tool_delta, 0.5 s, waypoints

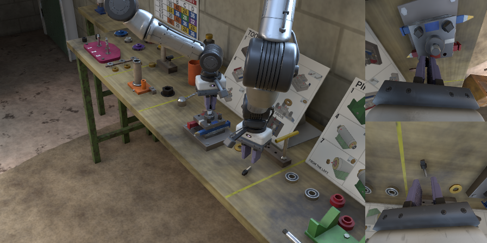R 203 760 971, 0 100 0, -76 0 65, 24. L 89 713 1197, 0 100 0, -99 0 -16, 9. Base. Camera 818, 0 55 84, 100 1 0

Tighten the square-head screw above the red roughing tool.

R500500500 L500499500500500594497 B500500500
